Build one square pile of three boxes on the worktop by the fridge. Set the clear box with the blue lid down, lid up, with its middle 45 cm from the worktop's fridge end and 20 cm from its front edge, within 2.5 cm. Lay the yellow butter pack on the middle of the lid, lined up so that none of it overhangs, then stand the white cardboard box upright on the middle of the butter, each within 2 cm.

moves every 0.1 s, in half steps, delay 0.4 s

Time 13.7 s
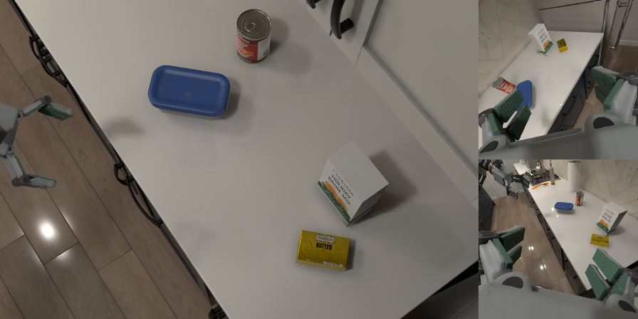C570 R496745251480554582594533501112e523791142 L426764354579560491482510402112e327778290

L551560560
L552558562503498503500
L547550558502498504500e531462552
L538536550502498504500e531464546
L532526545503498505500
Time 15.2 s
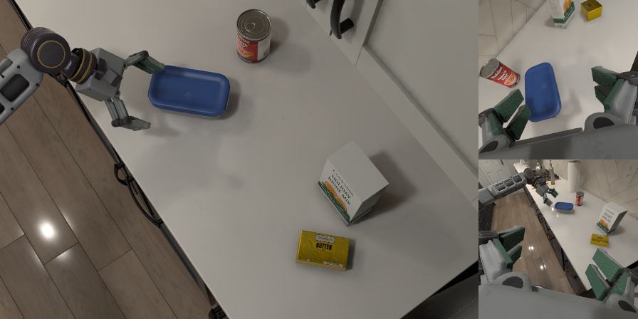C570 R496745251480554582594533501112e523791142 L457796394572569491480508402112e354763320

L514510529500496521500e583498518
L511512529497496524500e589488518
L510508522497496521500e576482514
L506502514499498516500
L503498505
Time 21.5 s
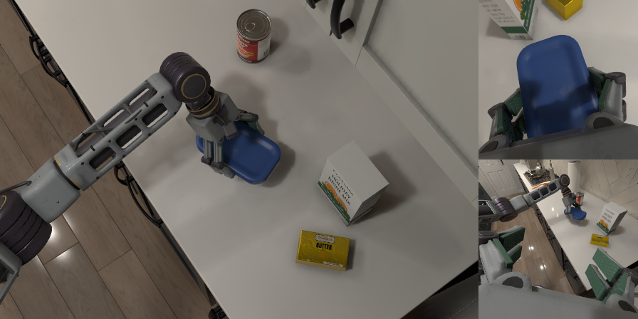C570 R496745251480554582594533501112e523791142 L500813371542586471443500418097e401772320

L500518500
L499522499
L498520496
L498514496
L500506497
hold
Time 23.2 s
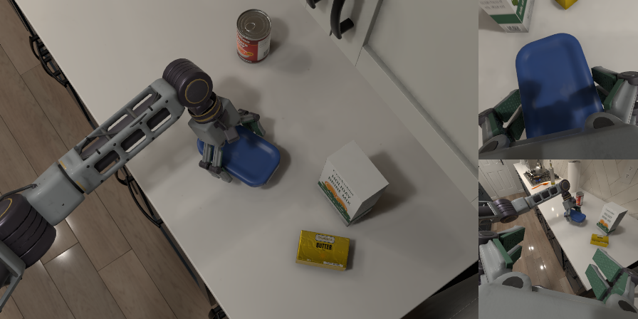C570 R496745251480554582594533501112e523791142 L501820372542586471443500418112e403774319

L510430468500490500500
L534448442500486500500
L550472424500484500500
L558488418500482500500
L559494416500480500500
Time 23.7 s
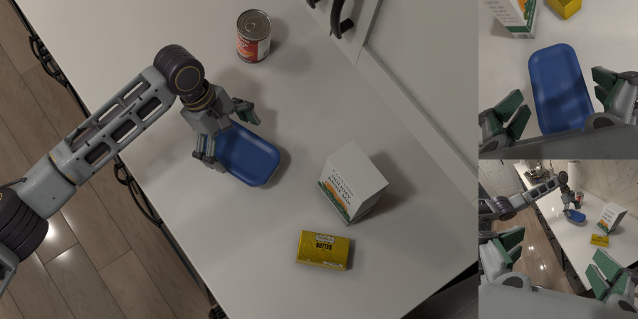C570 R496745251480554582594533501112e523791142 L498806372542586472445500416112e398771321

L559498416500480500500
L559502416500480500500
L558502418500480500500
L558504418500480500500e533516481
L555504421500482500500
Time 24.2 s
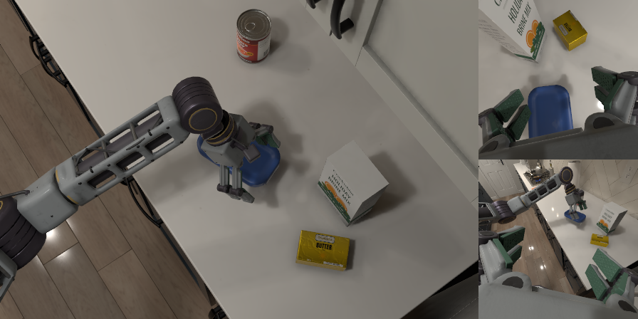C570 R496745251480554582594533501112e523791142 L512801351546587480460500408112e400778317

L551502428500486500500
L539502441500490500500
L526500459500492500500
L513500477
hold
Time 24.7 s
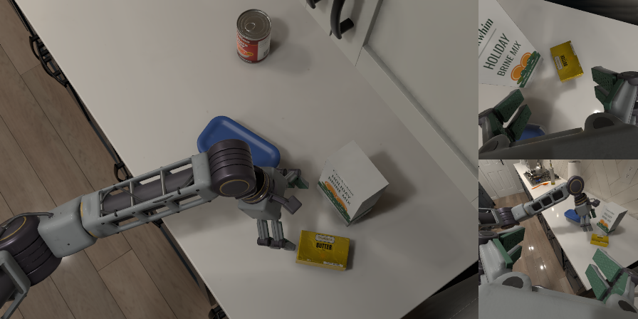C570 R496745251480554582594533501112e523791143 L528803330548587489478500402112e408783311

hold
hold
hold
hold
hold
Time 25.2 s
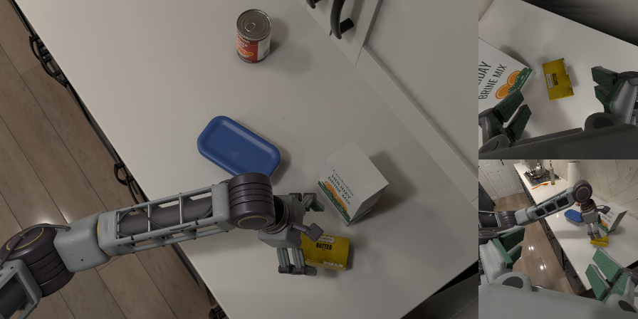C570 R496745251480554582594533501112e523791143 L533803322548587492483500401112e411784309

hold
L500498500
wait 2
L499496499
hold
L499498499501500499478
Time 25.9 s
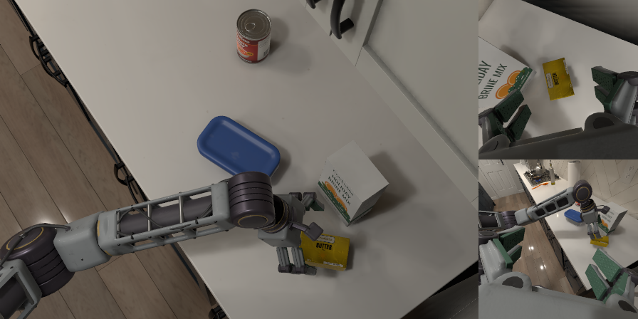C570 R496745251480554582594533501112e523791142 L533804323548587491483500402112e411784309

L503506500
L510520498
L522540496500502500500
L531554495
L531554493
L525546493e522500487
L517532493
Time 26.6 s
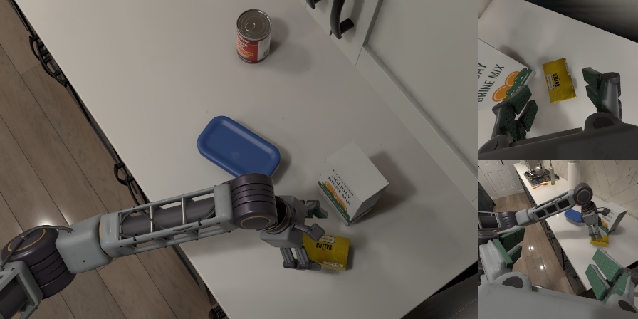C570 R496745251480554582594533501112e523791142 L536809323549587491482500402090e412785308

L511518497
hold
hold
L499496499
hold
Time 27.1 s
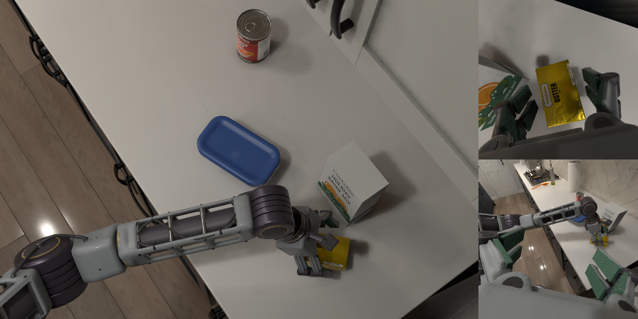C570 R496745251480554582594533501112e523791142 L543821322549587491482500402090e417786304

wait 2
L499496499500500500460
L499496499500500500460
L497496497500500500460
L497496497500500500460
L499496499500500500460
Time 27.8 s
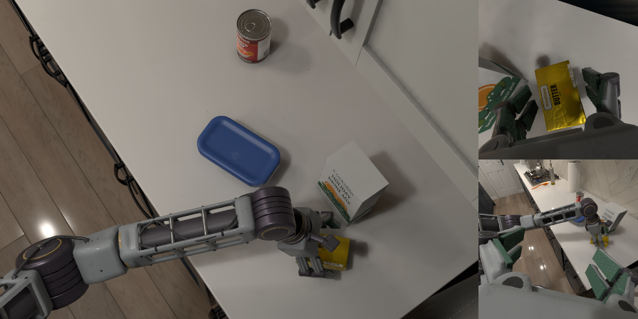C570 R496745251480554582594533501112e523791142 L543821322549587491482500402089e417786304

L499496499500500500490
L499492499500500500490
L499480499500500500490
L494460500500502500500
L489438503500506500500
L471426514500510500500
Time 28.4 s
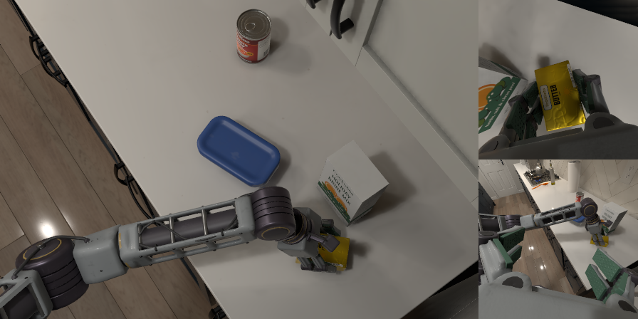C570 R496745251480554582594533501112e523791142 L543821321549587491482500402062e417786304

L451422528499514499500
L433430542499516499500
L422442551500518500500e457476536
L417458560500518500500
L416466567500518500500
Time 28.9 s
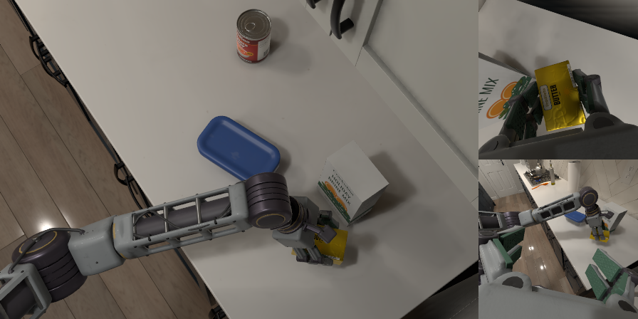C570 R496745251480554582594533501112e523791142 L537806325548587488475500403062e414783309

L419476570499520501500
L420484574500520503500
L428492580500518500500
L437498586500516500500
L451504582500514500500
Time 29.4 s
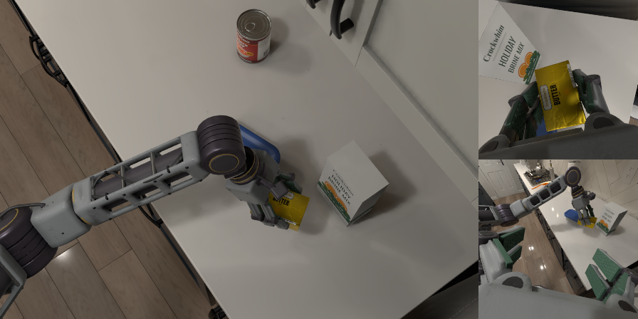C570 R496745251480554582594533501112e523791142 L516796342546587480459500409062e401778317

L467506575501512501500
L482508559501510501500
L492504539
L498500520503502500500
hold
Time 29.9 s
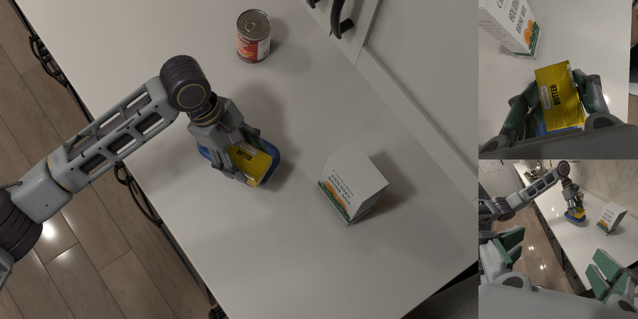C570 R496745251480554582594533501112e523791142 L501797365542586472445500416062e399771321

L498496496
hold
hold
hold
hold
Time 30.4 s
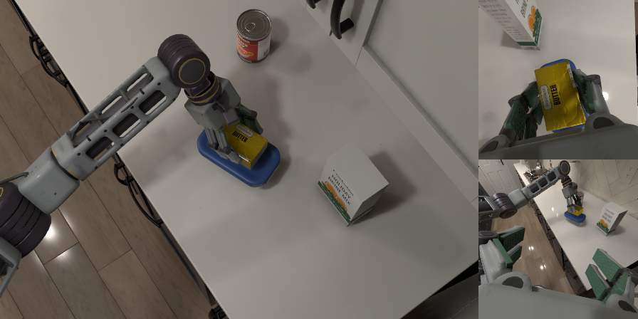C570 R496745251480554582594533501112e523791142 L501798371541587472443500418062e402768322

hold
L500492494
hold
L500494494
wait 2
L499502499
L500510500
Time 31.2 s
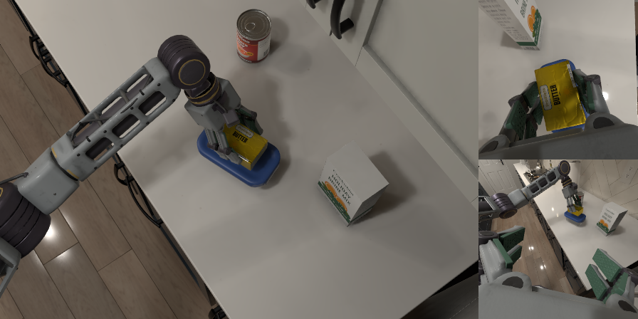C570 R496745251480554582594533501112e523791142 L501798371541587472443500418062e402768322

L500518497
L500520497
L497518497
L497512497
hold
hold
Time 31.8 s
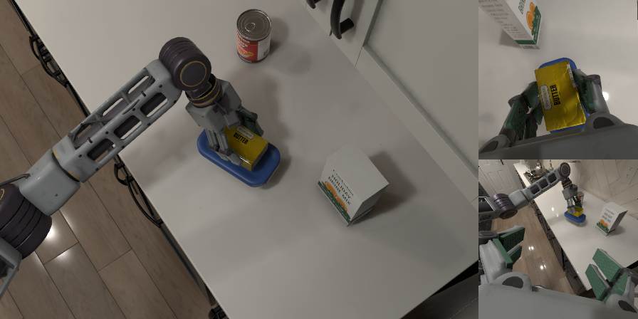C570 R496745251480554582594533501112e523791142 L501802371541587471443500418062e402769321

hold
L500496497500500500524
hold
hold
hold
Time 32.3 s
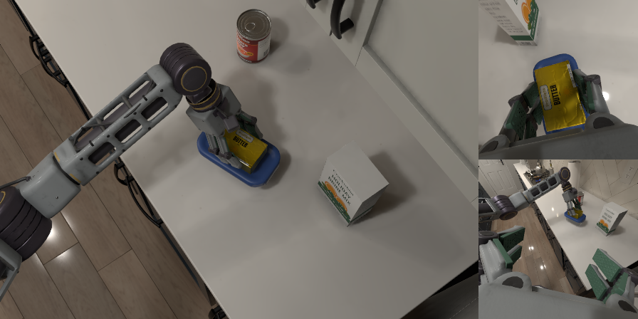C570 R496745251480554582594533501112e523791142 L501805371541587472443500418062e402770321

hold
hold
L497490497500500500526
L493476499
L492456500500496500500e498482509
L494436500500488500500
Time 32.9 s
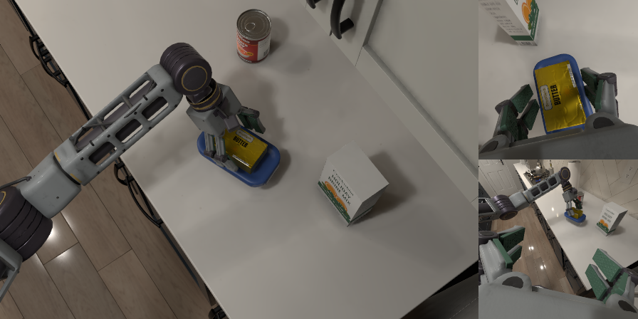C570 R496745251480554582594533501112e523791142 L501805371541587472443500418086e402770321

L508430491500480500500
L529438480501470499500
L545452468501466499500
L550462465499464499500
L549466466499464499500
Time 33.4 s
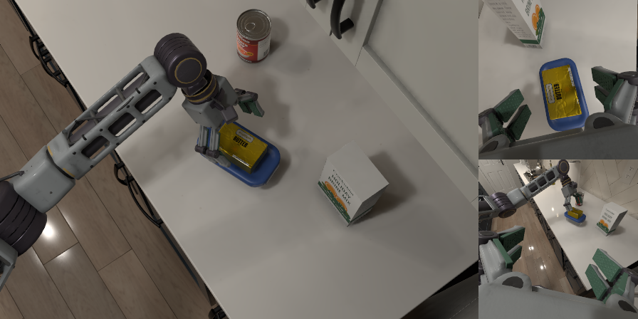C570 R496745251480554582594533501112e523791142 L500793372543587475450500413112e400767323

L548470468500464497500
L548472468500464497500
L546474466501464499500
L548474465501464499500
L549476466501464499500
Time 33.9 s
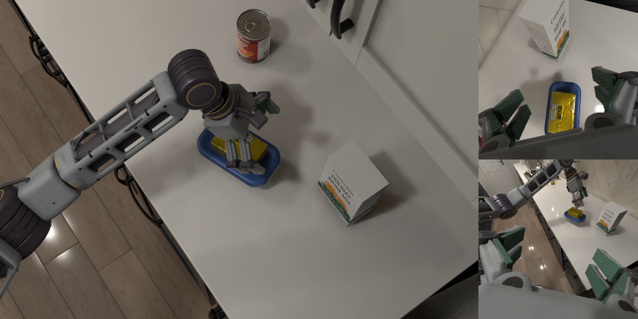C570 R496745251480554582594533501112e523791142 L513784364550586491482500402112e403769321

L544478469501468499500e554516473
L533484476501476499500e570536452
L523490480500482500500e576542439
L522492482500484500500e573534437
L522490482501484499500e572526435
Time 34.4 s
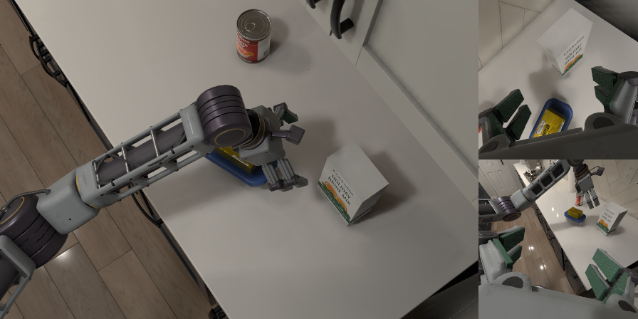C570 R496745251480554582594533501112e523791142 L526778356551586509516501401112e412772317

L526490480501482499500e577518429
L530488476501478501500e582510420
L533488473501478501500e583500416
L535488473501478501500e580490414
L535488473501476501500e577480414
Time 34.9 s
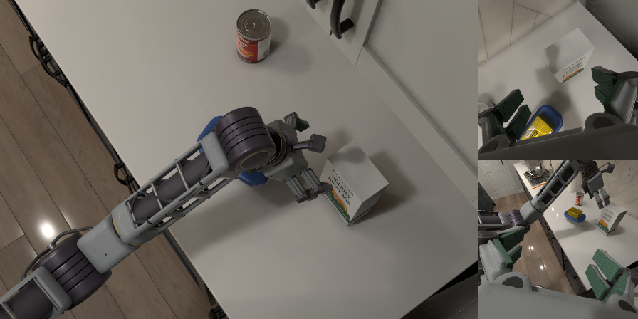C570 R496745251480554582594533501112e523791142 L533775351550585517532500405112e431781300

L534488474501478501500e570472415
L529490477503484500500e554472430
L520494483503490500500e537476453
L508496491e519486479
L500498497500498500500
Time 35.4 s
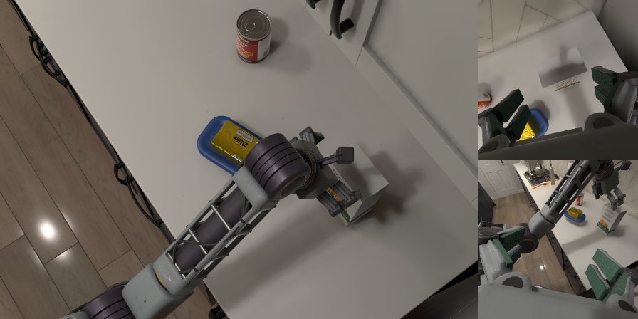C570 R496745251480554582594533501112e523791142 L543772345545585527552499415112e452778276

hold
hold
hold
hold
hold
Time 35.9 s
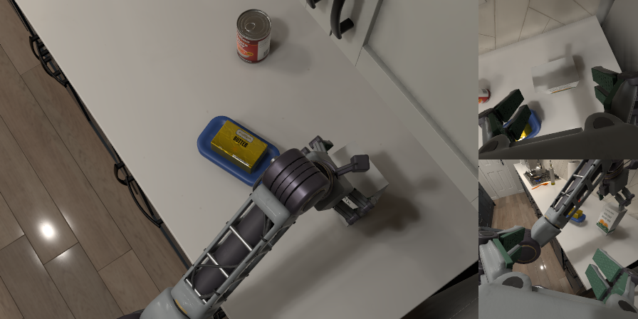C570 R496745251480554582594533501112e523791142 L546772343544585529556500417112e456776270

hold
hold
hold
L494498500
L493498502
L495498503
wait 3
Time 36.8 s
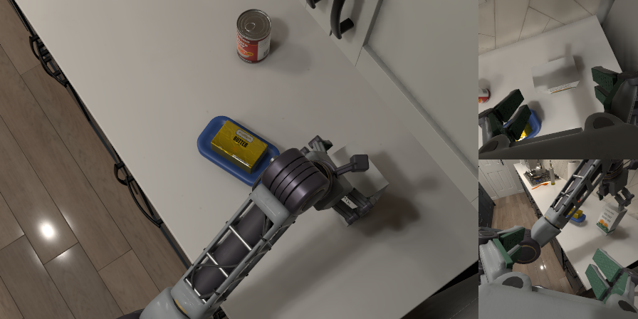C570 R496745251480554582594533501112e523791142 L545772343544585529556500417112e456776270

L500504503
L505512510
L512528516
L520542520
L527556521
L527556521
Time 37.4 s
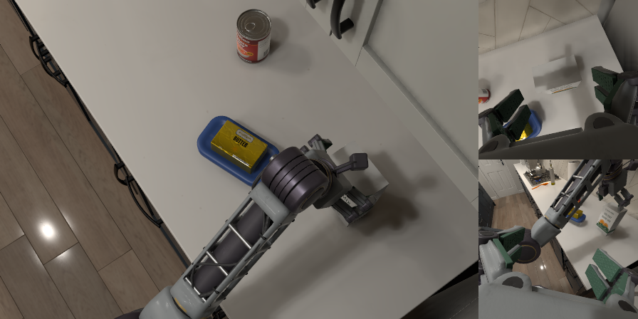C570 R496745251480554582594533501112e523791142 L546774344544585529556500417112e456776270

L522548517
L516534512
L510522507
L507512504
L501504501
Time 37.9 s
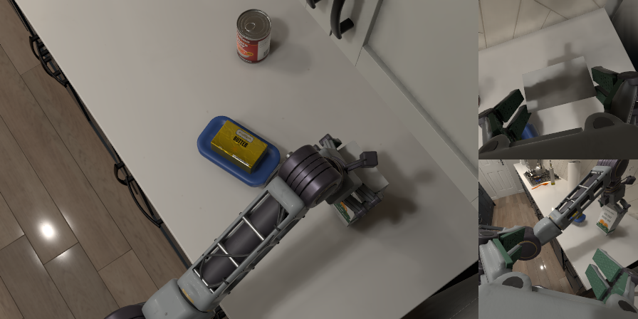C570 R496745251480554582594533501112e523791142 L553788350543585529556500417112e456774273

hold
hold
hold
hold
L499498499500500500460
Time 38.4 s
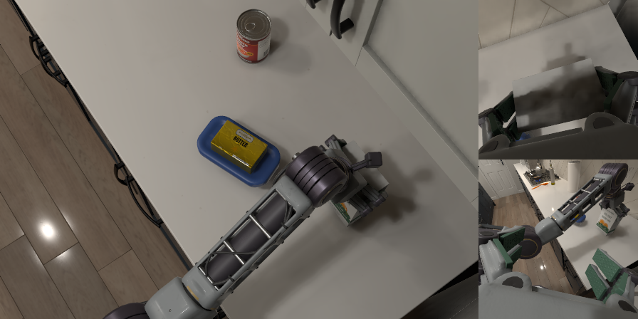C570 R496745251480554582594533501112e523791142 L556792351544585529556500417112e456774273

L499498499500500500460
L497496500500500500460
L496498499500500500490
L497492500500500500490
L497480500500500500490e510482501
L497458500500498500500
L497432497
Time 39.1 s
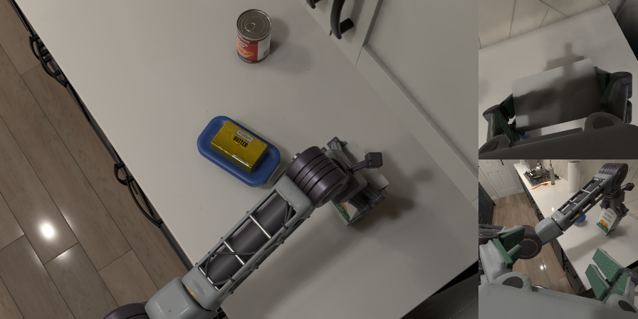C570 R496745251480554582594533501112e523791142 L556792351544585529556500417103e456774273

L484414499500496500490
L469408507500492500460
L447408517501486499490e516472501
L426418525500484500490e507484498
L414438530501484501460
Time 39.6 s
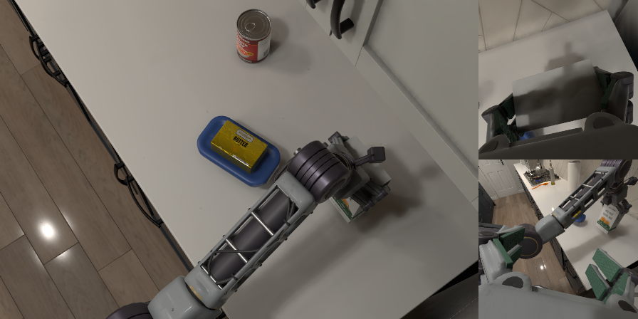C570 R496745251480554582594533501112e523791142 L555783352543585530557500418105e459769273

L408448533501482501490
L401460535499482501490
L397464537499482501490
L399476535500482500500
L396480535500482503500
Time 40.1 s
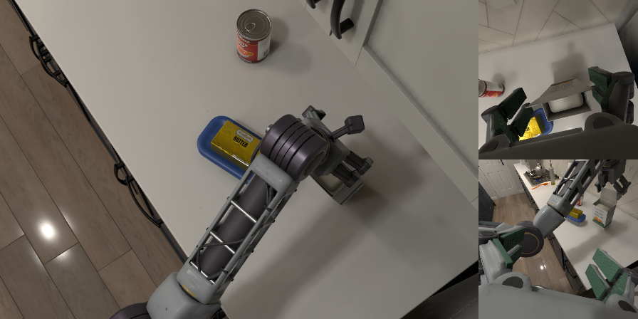C570 R496745251480554582594533501112e523791142 L539763358539585536567500426105e460768273

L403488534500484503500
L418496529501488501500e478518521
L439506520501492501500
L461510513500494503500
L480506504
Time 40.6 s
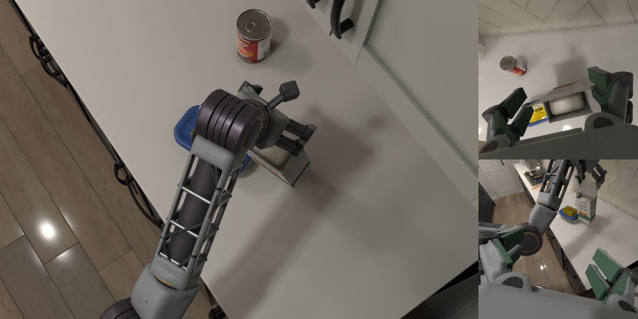C570 R496745251480554582594533501112e523791142 L512757368533585541579499438104e456772276

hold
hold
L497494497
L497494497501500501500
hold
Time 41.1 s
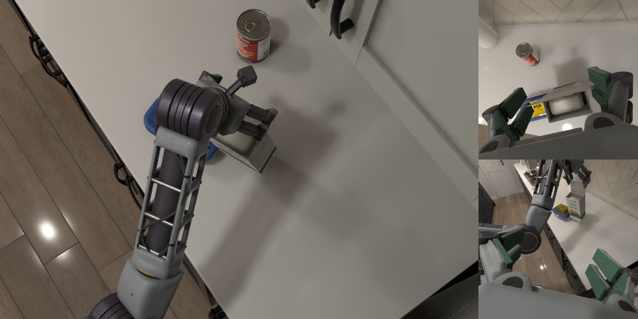C570 R496745251480554582594533501112e523791142 L501760373531585543582499443104e453775278

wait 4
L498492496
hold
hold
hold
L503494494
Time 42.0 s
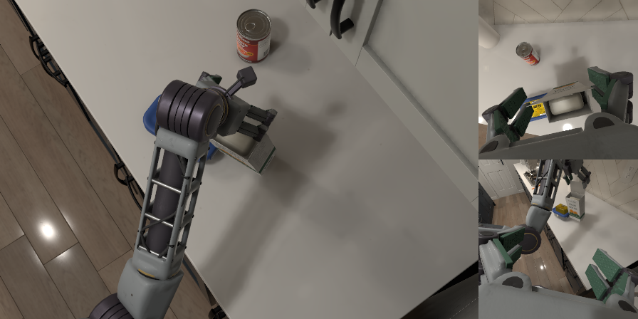C570 R496745251480554582594533501112e523791142 L501759373530585543582500443104e453775278

L509496490
L518496483500502500500
L527496479500506500500
L538496472500516500500
L546496466500526500500
L549496463500532500500
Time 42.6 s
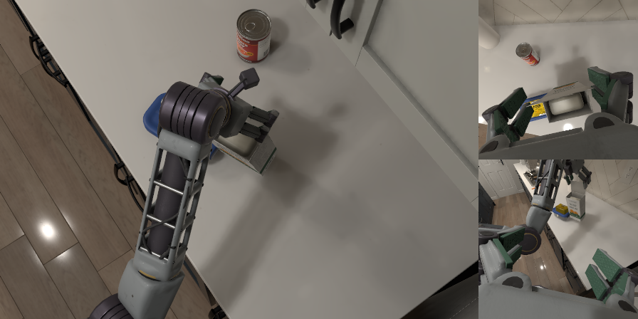C570 R496745251480554582594533501112e523791142 L502760371530585543582500443104e453775277

L550498462500534500500
L552498463499534499500
L552496463499532499500e506490503
L549496463500530500500
L545496465500524500500
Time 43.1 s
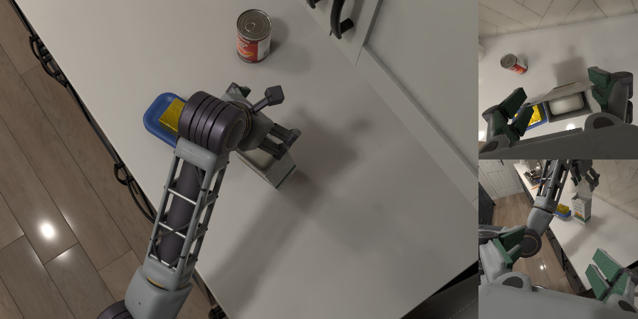C570 R496745251480554582594533501112e523791142 L514760364538585536568501427104e456774274

L537494468500518500500
L530496473500514500500
L520496480
L512494487501504499500
hold
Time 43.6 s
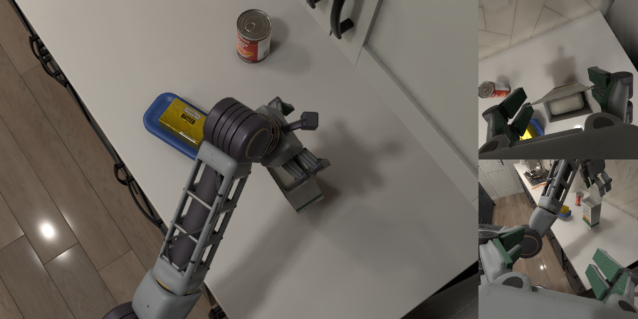C570 R496745251480554582594533501112e523791142 L528761354547585524546500411104e458771273

hold
hold
hold
L497498497
L497504497
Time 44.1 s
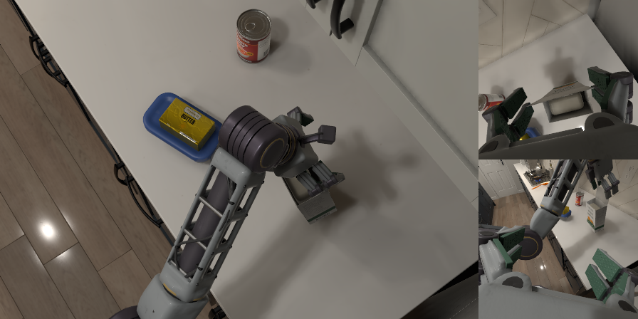C570 R496745251480554582594533501112e523791142 L533761351548585522541500409104e458771271

L497510497
L499516499
L504518501
L509514505
L515506508
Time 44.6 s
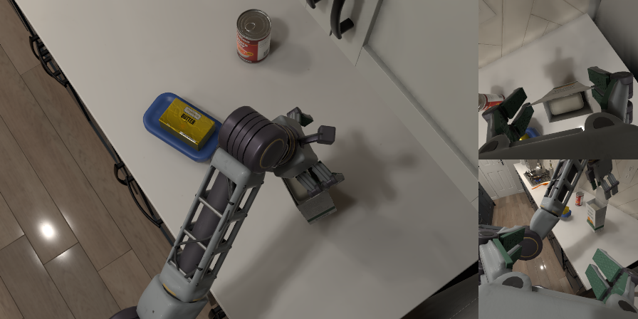C570 R496745251480554582594533501112e523791142 L533762351548585522541500409104e458772271

L517500508
L519500509
L520500510
L520502510
L517502508
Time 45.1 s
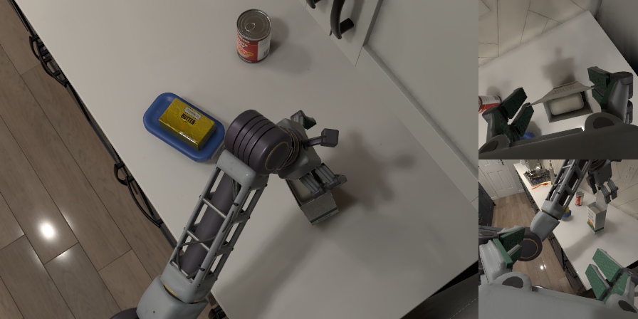C570 R496745251480554582594533501112e523791142 L536767352548585522541500409104e458772272

L512502505
L507500504
hold
L497498500
hold
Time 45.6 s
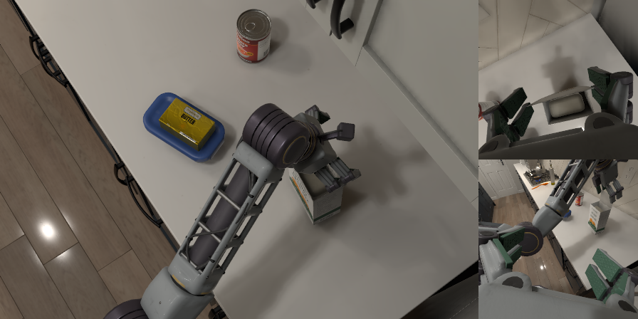C570 R496745251480554582594533501112e523791142 L542768355548585522541501409104e459768274

hold
L497500497499500501510
hold
L497498500
hold
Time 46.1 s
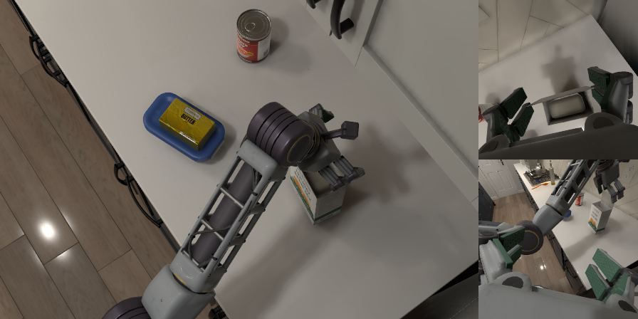C570 R496745251480554582594533501112e523791142 L543769356548585522541500409104e459768274

L499492499
L503482497
L505472497504500493500
L508464497508500483500
L511464497511498475500
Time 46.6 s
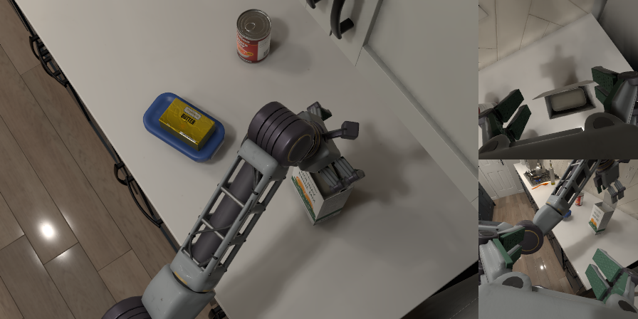C570 R496745251480554582594533501112e523791142 L543769356548585522541500409112e459767275

L513466498514498470500
L511468499517498467460e486536482
L513470501515498468460e477540496
L511474502513498474460e480532501
L510480501509500481460
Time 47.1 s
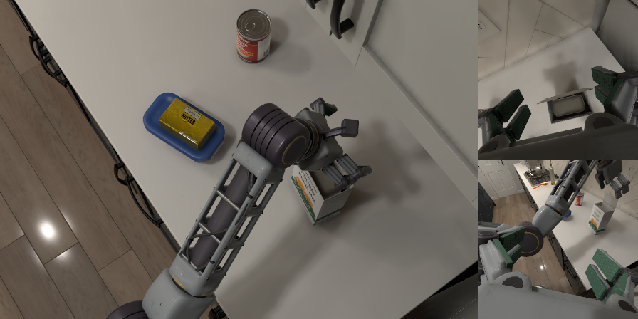C570 R496745251480554582594533501112e523791142 L546762355559576527542500409112e459770270

L506488500505500488460
L501492499503500494460
L499496499501500499460
L499496499501500499468
hold
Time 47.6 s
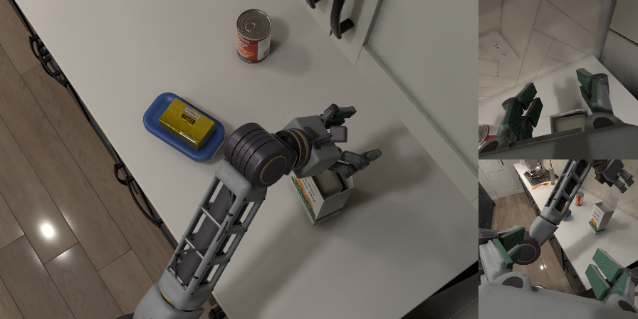C570 R496745251480554582594533501112e523791142 L549756356574557535543500410059e456777268

hold
hold
hold
L506504503
L513514506
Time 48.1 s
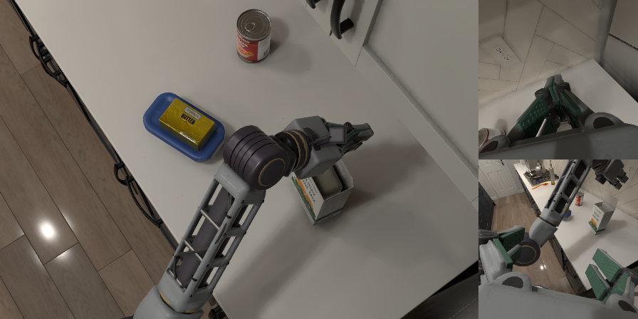C570 R496745251480554582594533501112e523791142 L550755356575556536543500410000e455778268

L515534508
L507548504500500500500
L477542490
L445528475e468550482
L439514469e457554494
L450510474e467540495
